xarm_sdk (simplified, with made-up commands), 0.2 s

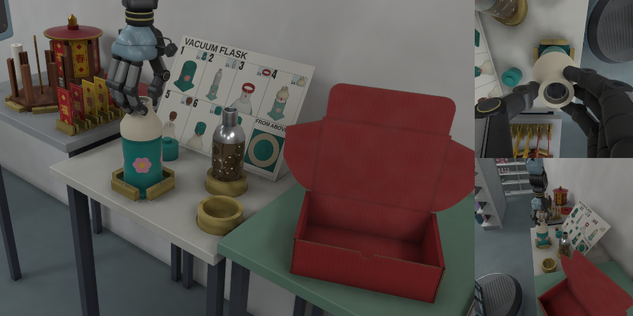R 609 -86 187, -1 1 -100, -92 40 1, 46, tips 0 -32 175, 30 22 177, 0 37 179, -30 22 177. Camera -378 -562 622, 86 21 -47, 27 -96 6
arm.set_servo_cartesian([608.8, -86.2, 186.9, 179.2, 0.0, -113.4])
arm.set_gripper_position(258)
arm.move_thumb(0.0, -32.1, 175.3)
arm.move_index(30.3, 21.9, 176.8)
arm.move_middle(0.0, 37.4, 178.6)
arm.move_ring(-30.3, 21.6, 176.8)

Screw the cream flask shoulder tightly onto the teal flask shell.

arm.set_servo_cartesian([607.2, -87.2, 183.7, 179.7, -0.2, -136.9])
arm.set_gripper_position(176)
arm.move_thumb(0.0, -12.1, 169.3)
arm.move_index(30.3, 16.9, 174.8)
arm.move_middle(0.0, 16.3, 173.6)
arm.move_ring(-30.3, 16.6, 174.8)
